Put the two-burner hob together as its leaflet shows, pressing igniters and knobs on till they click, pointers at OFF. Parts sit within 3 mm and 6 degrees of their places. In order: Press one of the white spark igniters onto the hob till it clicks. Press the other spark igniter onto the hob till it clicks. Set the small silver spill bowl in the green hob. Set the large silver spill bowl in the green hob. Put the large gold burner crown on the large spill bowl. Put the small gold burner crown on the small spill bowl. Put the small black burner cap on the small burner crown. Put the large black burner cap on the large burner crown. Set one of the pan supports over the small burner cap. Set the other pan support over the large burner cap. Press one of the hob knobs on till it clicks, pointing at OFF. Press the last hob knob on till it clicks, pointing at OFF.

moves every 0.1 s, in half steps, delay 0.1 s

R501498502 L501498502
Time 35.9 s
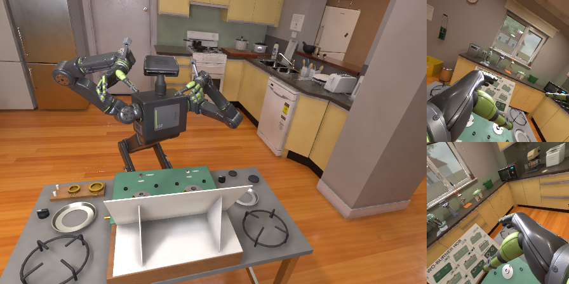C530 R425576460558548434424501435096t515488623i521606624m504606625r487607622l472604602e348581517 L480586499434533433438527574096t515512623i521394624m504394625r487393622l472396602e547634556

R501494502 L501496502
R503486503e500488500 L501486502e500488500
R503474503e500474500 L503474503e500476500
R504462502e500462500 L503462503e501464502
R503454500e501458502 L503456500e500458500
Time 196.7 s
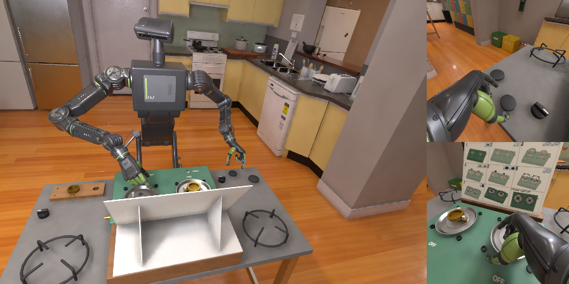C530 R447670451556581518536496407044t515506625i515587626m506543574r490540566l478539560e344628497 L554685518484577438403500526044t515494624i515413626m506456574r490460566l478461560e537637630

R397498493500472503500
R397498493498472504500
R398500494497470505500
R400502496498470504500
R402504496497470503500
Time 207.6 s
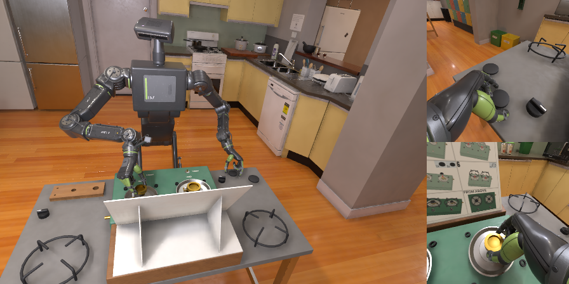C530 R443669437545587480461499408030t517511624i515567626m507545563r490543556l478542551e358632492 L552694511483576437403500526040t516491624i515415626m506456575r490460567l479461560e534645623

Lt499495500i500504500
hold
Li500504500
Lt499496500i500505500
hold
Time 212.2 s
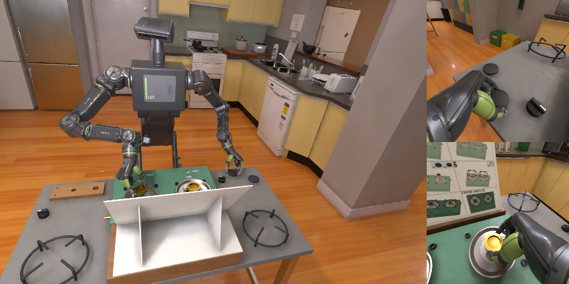C530 R443670436547586480458501409030t517511625i515567625m507545563r490543556l478542551e358632492 L551694511483576437403500526027t516483624i515426625m506455562r490458556l478459551e534645623

R498506501
hold
hold
hold
hold
hold
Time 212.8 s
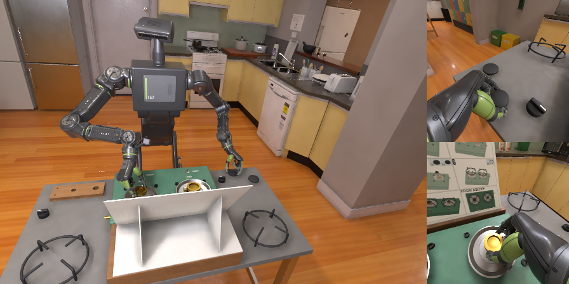C530 R443671436547586480458501409030t517511625i515567625m507545563r490543556l478542551e358633492 L551694511483576437403500526027t516483624i515426625m506455562r490458556l478459551e534645623

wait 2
R500504500
R500510500
R498512501
R498510501
hold
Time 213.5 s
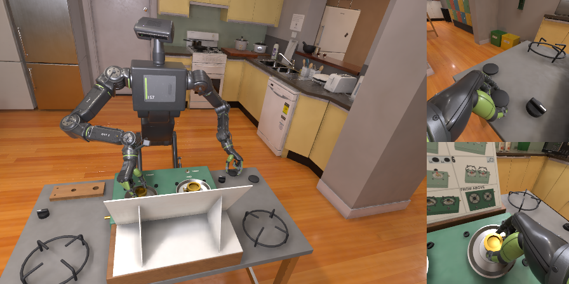C530 R443673436547586480458501409030t517511625i515567625m507545563r490543556l478542551e358634493 L551694511483576437403500526027t516483624i515426625m506455562r490458556l478459551e534645623

Rt499517498i502485496
hold
hold
hold
hold
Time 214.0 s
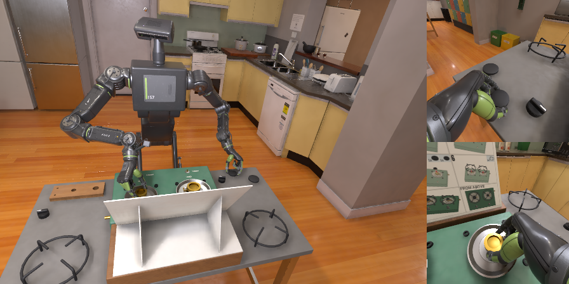C530 R443674436547586480458501409030t517511625i515567626m507545563r490543556l478542551e358634493 L551694511483576437403500526027t516483624i515426625m506455562r490458556l478459551e534645623

hold
Rt500509499i501492498
Rt500499500i500499500
Rt500498500i500502500
Rt500496500i500504500
Rt499492500i500517500m500499503r500499502l500499501
Rt499493500m500500506r500498504l501498505
Rt499500500i500510500m500500506r500499503l500499503
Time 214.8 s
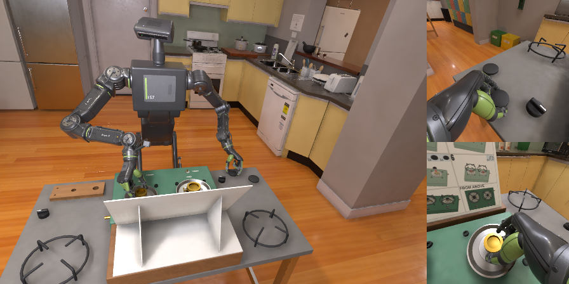C530 R443674436546586480458501409043t516503625i515579626m507544565r490542557l478541552e358634493 L551694511483576437403500526027t516483624i515426625m506455562r490458556l478459551e534645623

Rt499506500m500500506r500499506l501498503
Rt499507500m500499505l501498503
Rr500499505
Rt500503500m500500502r500500502
Rr500500502l500500502
hold
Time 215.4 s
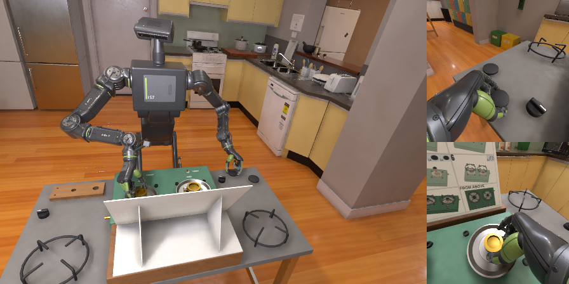C530 R443674436547586480458501409040t515508625i515584626m507544574r490540565l479538558e358634493 L551694511483576437403500526027t516483624i515426625m506455562r490458556l478459551e534645623

Rt500502500
Rl500501501
Rt500502500
Rt500503500
hold
R496490501t500503499
R493472504
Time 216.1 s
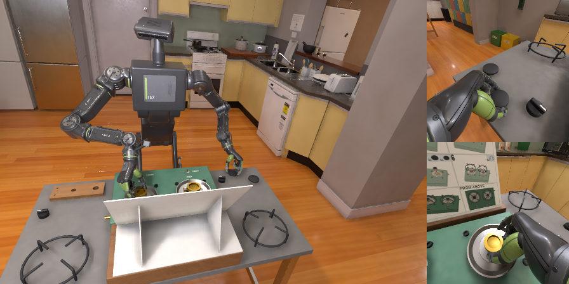C530 R443674436547586480458501409040t515509625i515584626m507544574r490540566l479539560e358634493 L551694511483576437403500526027t516483624i515426625m506455562r490458556l478459551e534645623

R479456497498502501500t500491500i500509500
R463452484497504503500t500488500
R447454471495506504500t500491500e466468497
R434458459493508504500t500497500e462466501
R437466459493508504500e467472504
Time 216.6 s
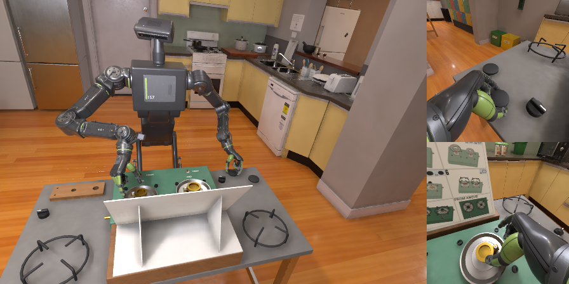C530 R436664433544586476456498410053t515501624i515593626m507544574r490540566l479539560e353629492 L551694511483576437403500526027t516483624i515426625m506455562r490458556l478459551e534645623

R453476469495506504500
R473486484497504503500
R490492495
hold
hold
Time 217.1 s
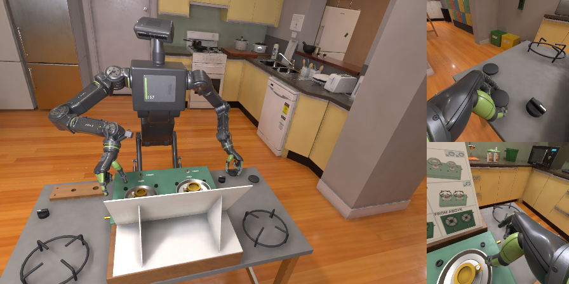C530 R425659425541586471452494413053t515500624i515593626m507544574r490540566l479539560e347624493 L551694511483576437403500526027t516482624i515426625m506455562r490458556l478459551e534645623

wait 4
Lt498485498i502516497r500499500l500499500
hold
hold
Ri501501500m500500501
Rt500497500i502504500m499501512
Rt500493500i505509499m498509532
Rt500490499i507510499m499537546
Rt500491499i506508499m501559536
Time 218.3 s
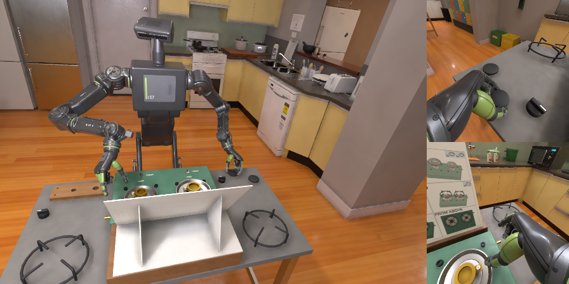C530 R425659426541586471452493413060t515497624i517598626m506544590r490540566l479539560e348624493 L551693511483576437403500525027t516482625i515426625m506455562r490457556l478458551e534645623

Rm502545516
Rm501527501
hold
hold
Rm500502500
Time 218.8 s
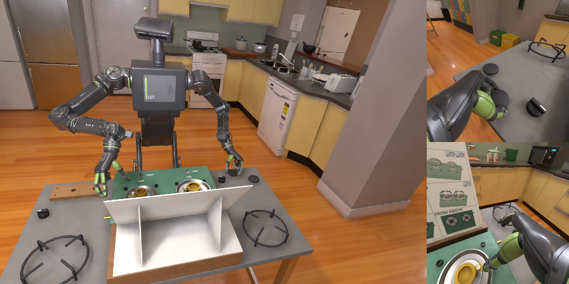C530 R425659426541586471452493413096t515488623i523604625m506605625r490540566l479539560e348624493 L551693511483576437403500525027t516482625i515426625m506455562r490457556l478458551e534645623

R499500498t500508501i500496500m500495500 L498498501
R488504489498502501500t500517501i500488500m500488500 L492484496500504500500
R474508475497504503500t500515501m500488500 L485466489500508500500
R456516454495506504500t500512500i501493498m500488500 L465450472499514498500t501489498i501511498
R440522438495508504500t500514500i501491499m500488500 L443442457499522498500t502493499i501507499
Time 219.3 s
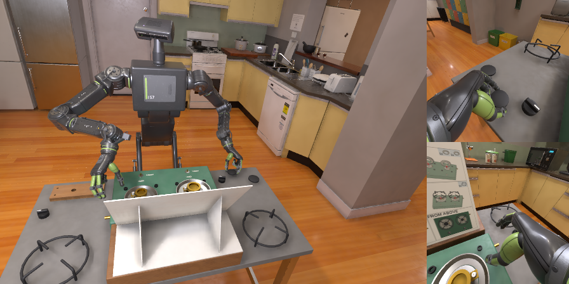C530 R421660421539587469450492414074t515504624i523592625m506594625r490540566l479539560e347624494 L549689510481576438404500529027t513483624i515427625m506455562r490457556l478458551e536644623

R431526430494510505500t500514500i500487500m500488500e491494502 L429442447500528500500t503491499i501508499m500500501l501501500e545494454
R428526427494510505500t500512500i500486500m500488500e494494500 L424444444500530500500t502489498i501510498e546496443
R430524426494510505500t500510500i500487500m500488500e502498499 L421450441500530500500t502487498i501511498e535506433
R430522426491510505500t500499500i500497500m500495500e509500495 L418460441500530500500t501486498i501513498e522516427
R428524427491510505500t501508499i499496500m500496499r500500499l500500499 L417470439500530500500t502485498i502515497m500500499e509524421
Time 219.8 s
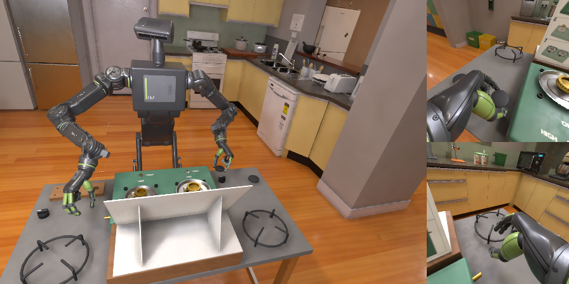C530 R403668401532587462444485419037t515522624i524573625m506574625r490540566l479539560e346624494 L529676495466577445415500553027t514483624i515426626m506455563r490457556l478459551e546644610

R429526429494510505500t500501500i500497500m500497500l501500500 L413478437498530501500e498530418
R435524432494510505500i500498500m500498500 L412482436498530501500t502485497e490532414
R439522437492508506500t501514496i500492498m500492498r500500499l500500499 L413486437500530500500e483530412
R453516451493506504500t500501500i500499500m500498500r500500501l500499500 L413486437500530500500i501515497e479524410
R467510467496504501500t500509498i500496499m500496499r500500499l500500499 L411486439498528501500e475518408
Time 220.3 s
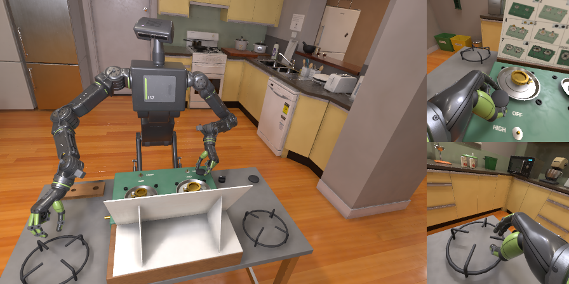C530 R384675382524586455438477425022t516531623i523567624m506568624r490540565l479539559e352624490 L505671478452577457433500574027t515483624i516426626m506455562r490457556l478459551e545652587

R484502484498504501500t499493502i500502501m500502501r500500501l500500501 L411486439498528501500
R497498497498502501500i500502501 L413486437500528500500
L413484437500530500500
L413486437498530501500
L413486437498528501500
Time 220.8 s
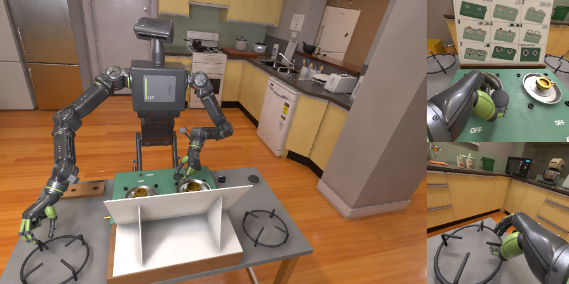C530 R381676379523585453437476426030t515525624i524569625m506569625r490540566l479539560e355625489 L480668461443577472456500590027t515483624i515427626m506455562r490457556l478459551e537655562

L413486437500528503500
L413486437500528500500
L414486439500528500500
L420486442498526501500e453464419
L428486449498524501500
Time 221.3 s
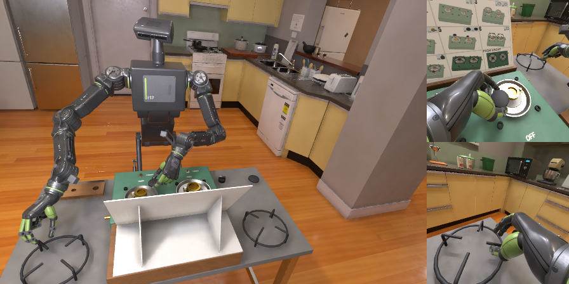C530 R381676379523585453437476426030t515525625i524569625m506569625r490540566l479539560e355625489 L456665444437577489482500598027t515483624i515427626m506455562r490457556l478459551e524650538

L452498465498516501500
L476514484
L495516497
L501506502500500500500
hold
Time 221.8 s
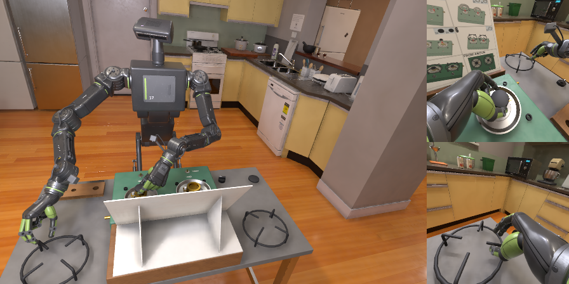C530 R381676379523585453437476426030t515525625i524569625m506569625r490540566l479539560e355625489 L447667437436576494491500600027t515483624i515427626m506455562r490457556l478459551e516645528

Lt502485498
hold
hold
hold
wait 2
R503494503 L504496505
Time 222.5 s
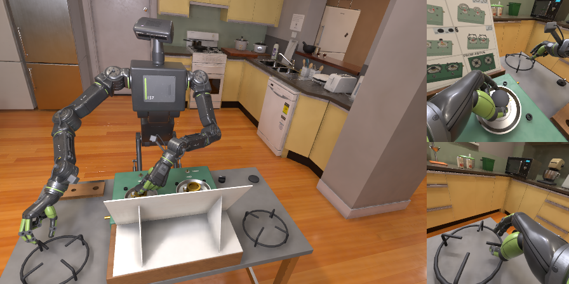C530 R381676379523585453437476426030t515525625i524569625m506569625r490540566l479539560e355625489 L447667437436577495492500600027t516483624i515427626m506455562r490457556l478459551e516645528

hold
L504496505
hold
hold
L500502503
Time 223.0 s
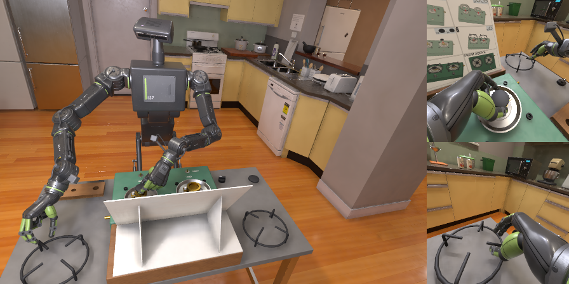C530 R381676379523585453437476426030t515525625i524569625m506569625r490540566l479539560e355624489 L447667438436577495492500600027t516483624i515427626m506455562r490457556l478459551e517645528

L500506503
hold
hold
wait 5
L503498503498500501500
L501500502
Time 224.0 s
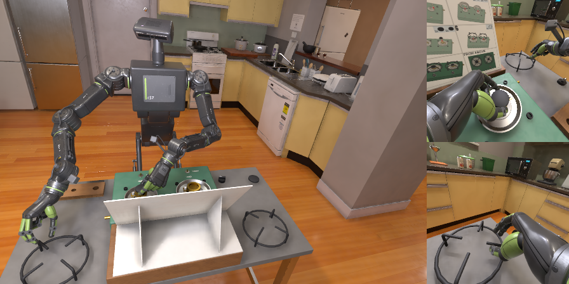C530 R381676379523585453437476426030t515525625i524569625m506569625r490540566l479539560e355624489 L447668438436577495492500600027t516483624i515427626m506455562r490457556l478459551e517646529

L500502500
L498504501
L500508503
L503510503
L503506503
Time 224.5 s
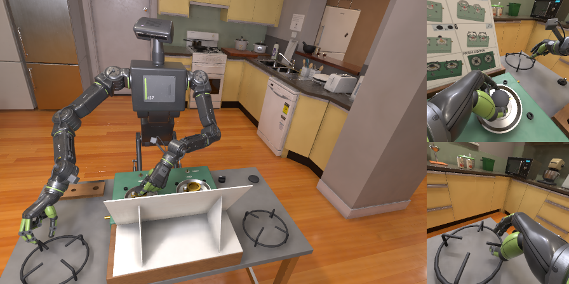C530 R381676379523585453437476426030t515525625i524569625m506569625r490540566l479539560e355624489 L447669438436576494492501600027t516483624i515427626m506455562r490457556l478459551e516646529

hold
hold
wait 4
Lt501492499i501508499
Lt501500500i500501500
Lt500502500i500498500
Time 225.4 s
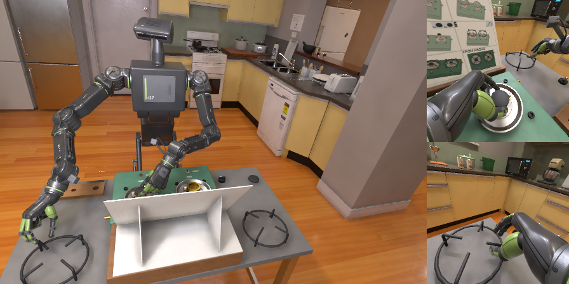C530 R381676379523585453437476426030t515525625i524569625m506569625r490540566l479539560e355624489 L447671438436576494492500600027t516483624i515426626m506455562r490457556l478459551e516647529

Lt500504500i500496500
Lt499509500i500490500m500501503r500501502l500501501
Lt499507500m500501507r500500504l501503503
Lt499503500i500495500m500502507r500501504l501502505
Lm500500506r500503504
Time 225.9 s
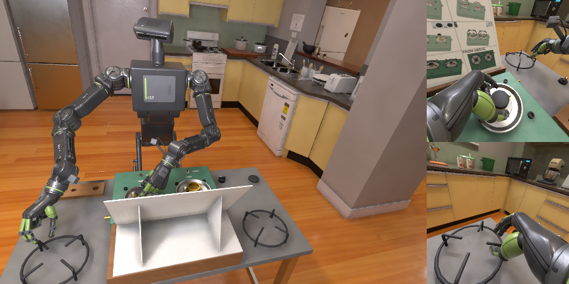C530 R381676379523585453437476426030t515525625i524569625m506569625r490540566l479539560e355624489 L447670438436576494492500600040t515491625i515416626m506456567r490458559l479461553e516647529

L505488503t500499500m500500505r500502504l500500502
L511470504r500501505l500500502
L529462512500496500500t500509500i500491500m500500502r500499503
L553468526500490500500r500500502l501500502
L576480540501482502500r500500501
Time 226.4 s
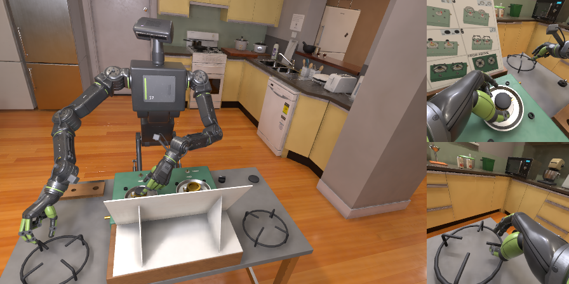C530 R381676379523585453437476426030t515525625i524569625m506569625r490540566l479539560e355624489 L451665439436576493489501599047t515496625i515410626m506457574r490460565l478461558e519646530

L589490550500478503500l500500502
L595496556498476501500
L596498555500476500500e559508570
L596498555503476500500e559500570
L596498555501476502500e555498574
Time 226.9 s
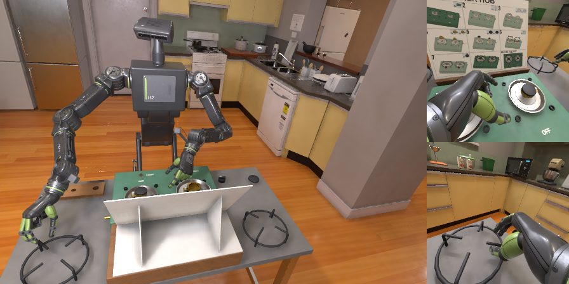C530 R381676379523585453437476426030t515525625i524569625m506569625r490540566l479539560e355624489 L476663452439576479468501595053t515500625i515407626m506457574r490460566l478461560e534650546

L596498555500476500500
L597498556500476500500
L596498555500476500500
L596500555500476500500
L596500555500476500500
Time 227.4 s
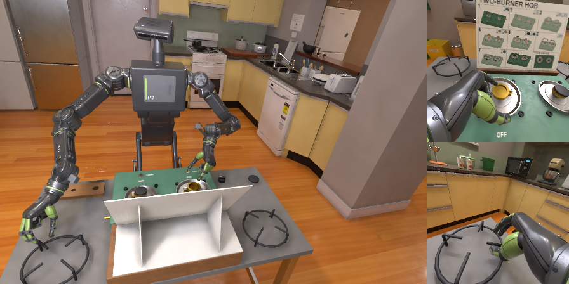C530 R381676379523585453437476426030t515525625i524569625m506569625r490540566l479539560e355624489 L502663466445576465447500585053t515500625i515407626m506457574r490460566l478461560e547648568

L595500556500476500500
L595500556501474502500e535458575
L596500555501474502500e532452575
L595504553502476499500e524452572
L593510555502476499500e517454570
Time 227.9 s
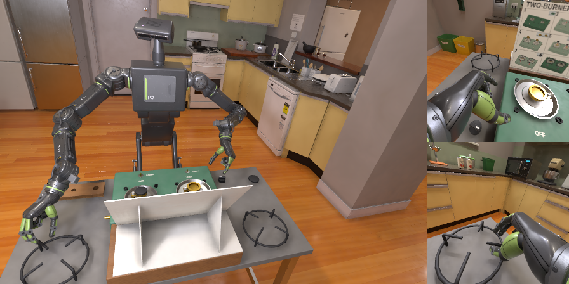C530 R381676379523585453437476426030t515525625i524569625m506569625r490540566l479539560e355625489 L528663480454576454429499570053t515500625i515407626m506457574r490460566l478461560e557638590

R500498503 L593518555500474500500e509460566
L591526554500474500500
L589532553502474499500
L586538553502474499500
L585544551500474500500
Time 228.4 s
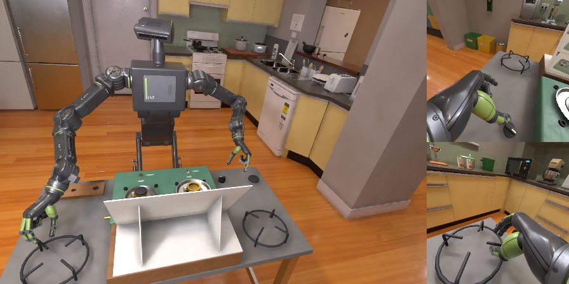C530 R381676379523585453437476426030t515525625i524569625m506569625r490540566l479539560e355625489 L554670494466576445414499552053t515500625i515407626m506457574r490460566l478461560e558629608

L584546550500474500500e473514536
L580546548502476499500e476514528
L576544546502476499500e476518521
L565536540500480500500e479516515
L546524529499486498500e486512509
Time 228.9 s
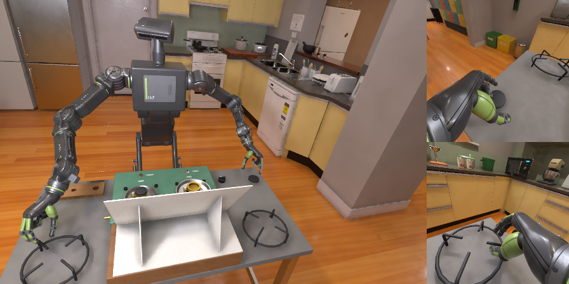C530 R382676379523585453437476426030t515525625i524569625m506569625r490540566l479539560e355625489 L576682506479576439405499531053t515500625i515407626m506457574r490460566l478461560e551632618

L525514518499492498500e491510502
L509504508500496500500
hold
hold
hold
hold
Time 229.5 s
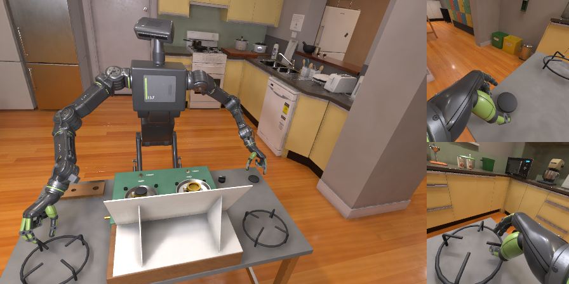C530 R382676379523585453437476426030t515525625i524569625m506569625r490540566l479539560e355625489 L581685509483576438403499526053t515500625i515407626m506457574r490460566l478461560e549634619

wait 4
L497498500
hold
hold
L498498501
hold
L497500500
L495510491502500499500
L494522484t500497500i500503500
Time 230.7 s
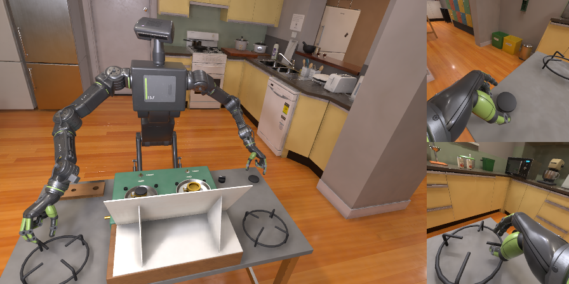C530 R382676379523585453437476426030t515525625i524569625m506569625r490540566l479539560e355625489 L581685509483576438403499526053t515500625i515407626m506457574r490460566l478461560e549634619

L493526482i500502500
L494524484i500502500
L494522487t500496500i500503500l501500499
L495520488t500499500i500501500l501500500
L498510494t500495500i500503500
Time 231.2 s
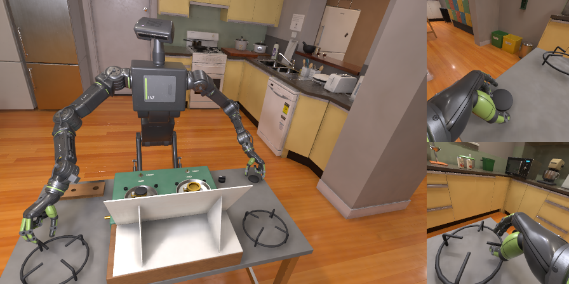C530 R382676379523585453437476426030t515525625i524569625m506569625r490540566l479539560e355625489 L580692504483577438403499526048t515496625i515410626m506457574r490460566l479461560e547640614

Lt500501500i500499500
hold
Lt499496500i500503500
Lt500496500i500503500
hold
Lt499497500i499503500
Lt499497500
L498500501t499497500
Lt499497500i500503500
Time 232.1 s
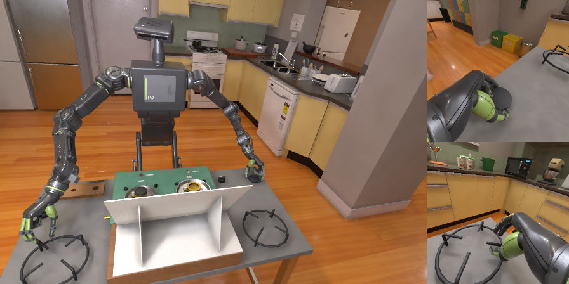C530 R381676379523585453437476426030t515525625i524569625m506569625r490540566l479539560e355625489 L580693503483577438403500526040t515490625i515415626m506457574r490460566l479461560e547642613

L498500501
Lt499497500
Li500503500
hold
Lt499502500i500503500
Lt499499500i500500499
Lt500493499i501506499m500500499r500500499l500499499
Lt500487499i501511499m500500497r500500497l500500497
Lt500485498i501513499
Lt500484498i501515499m500500497r500500497l501500497
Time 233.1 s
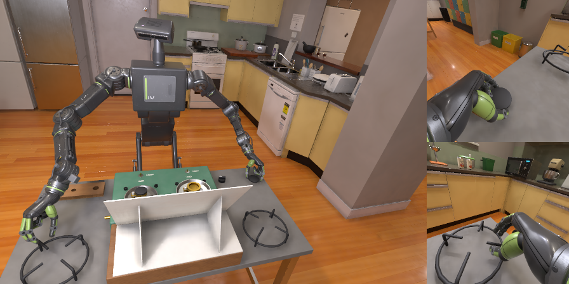C530 R381676379523585453437476426030t515525625i524569625m506569625r490540566l479539560e355625489 L580694503483577438403499526035t516488624i515419625m506457572r490460564l479461558e547642613

Lm500500497r500500497
Lm500500497l501499498
Li501515498m500500497r500500497l500500498
hold
L496492498m500500497r500499497l500500498
L486476493
L465464477499502498500
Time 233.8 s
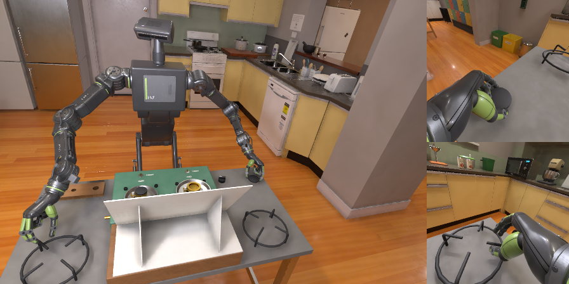C530 R382676379523585453437476426030t515525625i524569625m506569625r490540566l479539560e355625489 L579693503483577439403499526034t515487624i515419625m506457565r490459558l479460553e546642612

L438462461499504498500m500499498r500499498l500499499e495516478
L418466449500506500500e492526465
L411464444500506500500e487534456
L410466443500506500500m500499499r499499499l500499499e483538449
L411464444500506500500e481538443
